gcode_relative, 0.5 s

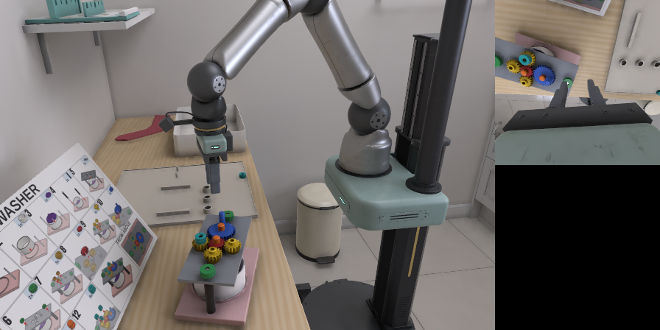R 492 247 983, 1 1 -100, 15 -99 0, 38. Base. Camera 489 995 1372, -9 -90 -42, -99 11 -3

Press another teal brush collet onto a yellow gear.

G91 G1 X-30.3 Y-114.4 Z-31.3 A0.0 B0.1 C-3.0 S38.3
